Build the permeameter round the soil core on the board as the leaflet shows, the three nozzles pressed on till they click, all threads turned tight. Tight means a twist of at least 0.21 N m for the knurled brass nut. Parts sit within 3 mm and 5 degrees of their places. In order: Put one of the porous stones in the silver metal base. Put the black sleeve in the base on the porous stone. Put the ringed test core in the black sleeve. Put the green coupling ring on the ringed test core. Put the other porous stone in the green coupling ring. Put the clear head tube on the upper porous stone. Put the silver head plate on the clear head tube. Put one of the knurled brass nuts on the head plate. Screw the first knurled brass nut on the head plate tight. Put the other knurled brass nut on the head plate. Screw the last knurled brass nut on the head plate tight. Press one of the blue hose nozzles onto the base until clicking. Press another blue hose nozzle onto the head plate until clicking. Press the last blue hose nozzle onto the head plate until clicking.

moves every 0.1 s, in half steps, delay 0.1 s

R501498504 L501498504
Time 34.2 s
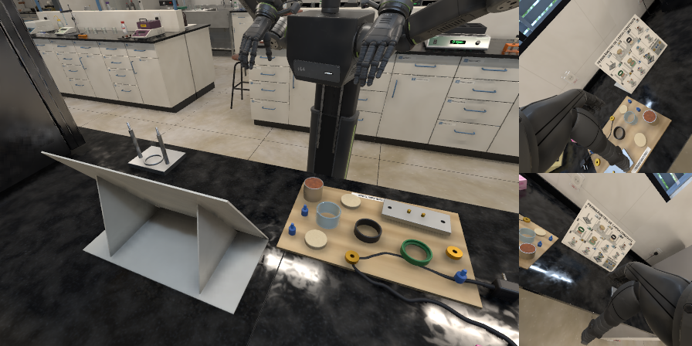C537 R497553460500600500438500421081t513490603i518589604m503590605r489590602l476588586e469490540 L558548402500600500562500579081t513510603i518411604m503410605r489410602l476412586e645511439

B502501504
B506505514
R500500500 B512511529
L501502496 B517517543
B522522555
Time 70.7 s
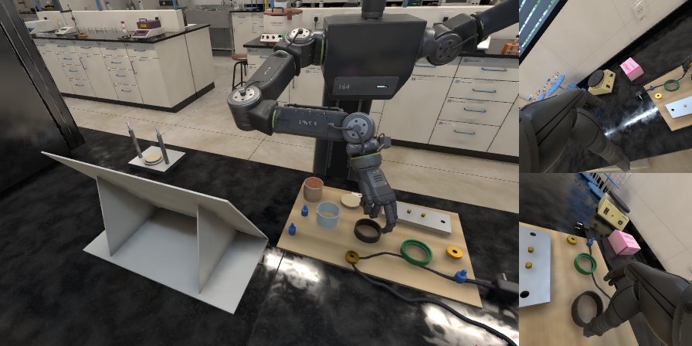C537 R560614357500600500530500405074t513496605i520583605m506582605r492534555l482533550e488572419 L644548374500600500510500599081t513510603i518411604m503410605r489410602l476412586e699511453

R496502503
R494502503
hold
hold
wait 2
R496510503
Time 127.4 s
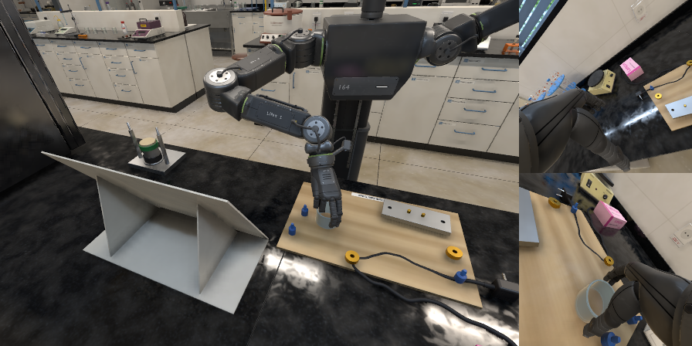C537 R537621369500600500513500401074t513496605i520582605m506583605r492534555l482533550e470563433 L644548374500600500510500599081t513510603i518411604m503410605r489410602l476412586e698511452

hold
Rt500505500i500494500m500495500
hold
Ri500494500m500495500
Rt500504500i500494500m500495500
Rt500504500i500494500m500495500
Rt500504500i500494500m500495500
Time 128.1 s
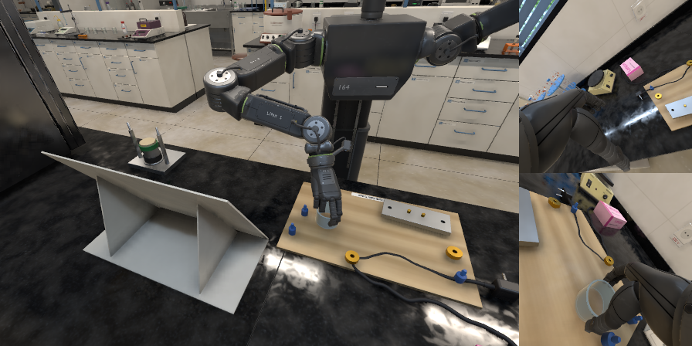C537 R537621369500600500513500401062t513501605i520575605m506577605r492534555l482533550e470563433 L644548374500600500510500599081t513510603i518411604m503410605r489410602l476412586e698511452

Rt500499500i500499500m500495500
Rm500495500
Rm500495500
Rt500505500i500498500m500499499
Rt500513500i500494500m500497499r500500498l500500499
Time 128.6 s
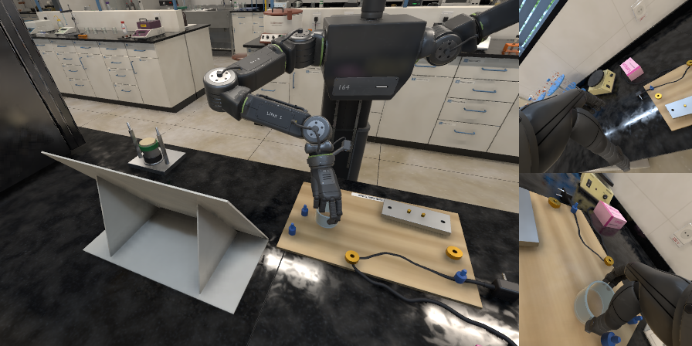C537 R537621369500600500513500401058t513500605i520572605m506570606r492534555l482533550e470563433 L644548374500600500510500599081t513510603i518411604m503410605r489410602l476412586e698511452

Rt500520500i499491500m500494499l500500498
Rt501519500i499490500m500491499r500500497
Rt501519499i499489499m500490498l501500498
Rr500500498l501501498
Rr500500498
Rr500500498l500500498
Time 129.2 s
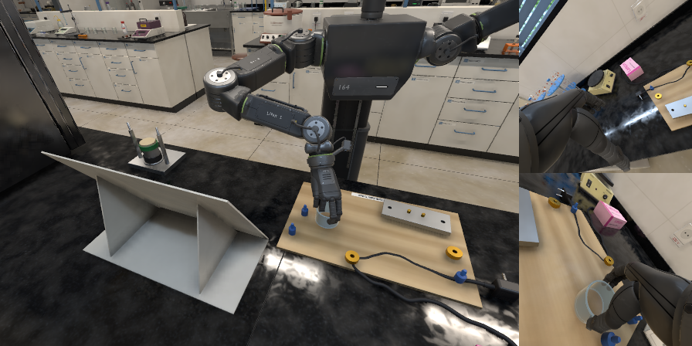C537 R537621369500600500513500401054t513503605i520570605m506570605r492534552l483534546e470563433 L644548374500600500510500599081t513510603i518411604m503410605r489410602l476412586e698511452

hold
R499496504t501520499r500500498l500500498
R495478505
R487456508
R461430523500504500500r500501499l500501499
R432414540500508500500
R398410558500512500500
